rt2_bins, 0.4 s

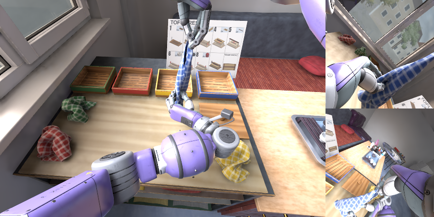R 560 -76 362, -18 -5 -98, -13 -99 7, 0, tips 13 50 123, 23 52 126, 3 51 127, -13 47 122. L 545 -58 180, 100 3 -5, 3 -100 0, 8, tips 15 -37 125, 21 -59 125, 4 -59 125, -13 -55 122. Base. Head 0 50. Camera 172 0 540, 64 0 -77, 0 -100 0

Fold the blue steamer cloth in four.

0 128 128 128 128 128 128 255 128 128 128 128 128 128 128 128 128 128 128 128 128 128 128 128 128 128 255 128 123 128 128 132 128 128 133 128 128 132 128 128 128 128 128 128
